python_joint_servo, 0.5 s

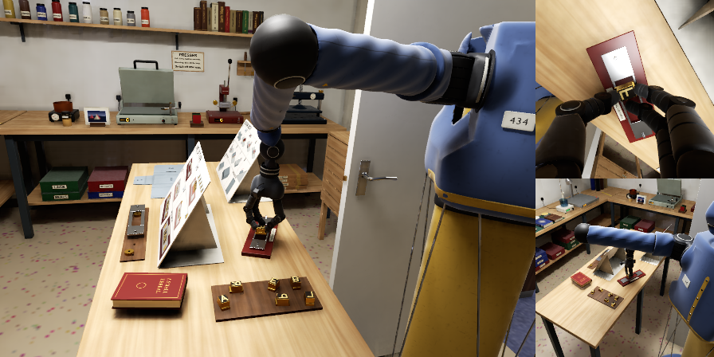R joints 98 26 114 132 62 -16 -145, 204 -680 68, -1 -6 -100, -13 -99 6, 14, tips 0 -19 176, 15 24 179, -15 12 175. Torso joints 819. Base. Camera 1184 -284 624, -87 -35 -35, -39 92 6
arm.servo_j([1.708, 0.450, 1.996, 2.305, 1.081, -0.271, -2.534])
arm.gripper.move(0.014)
arm.move_thumb(0.000, -0.019, 0.176)
arm.move_index(0.015, 0.024, 0.179)
arm.move_middle(-0.015, 0.012, 0.175)
torso.move(0.819)
base.move(0.000, 0.000, 0.000)

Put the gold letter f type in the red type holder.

arm.servo_j([1.702, 0.473, 2.006, 2.229, 1.088, -0.144, -2.488])
arm.gripper.move(0.000)
arm.move_thumb(0.000, -0.010, 0.172)
arm.move_index(0.015, 0.009, 0.174)
arm.move_middle(-0.015, 0.012, 0.176)
